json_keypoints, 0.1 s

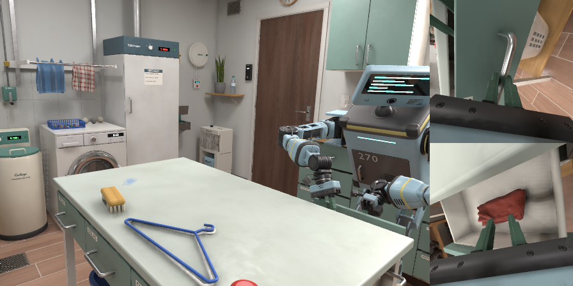R 589 34 807, 25 46 -85, 1 -88 -47, 26. L 470 99 757, 86 1 -51, -51 -1 -86, 12. Base. Camera 1658 602 1300, -63 -75 -20, -77 64 3
{"right": {"points": [559.2, -20.4, 909.6, 588.7, 54.8, 818.0, 589.2, 14.1, 796.3]}, "left": {"points": [367.0, 97.5, 818.1, 462.0, 99.0, 743.0, 478.2, 99.2, 770.2]}, "base": [0.0, 0.0, 0.000]}

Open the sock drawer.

{"right": {"points": [557.7, -26.2, 923.4, 586.1, 54.6, 834.1, 586.5, 1.4, 806.3]}, "left": {"points": [359.6, 97.8, 821.3, 457.3, 99.4, 751.0, 467.6, 99.3, 768.2]}}
